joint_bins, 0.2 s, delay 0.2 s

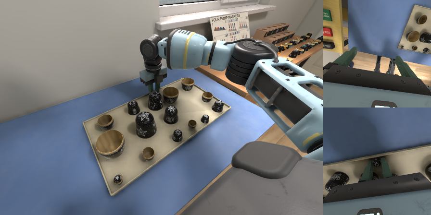R joints 132 36 -94 68 92 -87 28, 672 -284 19, 0 0 -100, 8 -100 0, 24. L joints 165 44 -81 102 -56 115 -112, 445 221 325, 0 0 -100, 0 -100 0, 110. Torso joints 176. Base. Head -34 45. Camera 255 -45 397, 59 -39 -71, -56 -83 0

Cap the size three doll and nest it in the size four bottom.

136 129 133 134 131 117 133 29 128 128 128 128 128 128 128 255 128 128 128 128 128 128
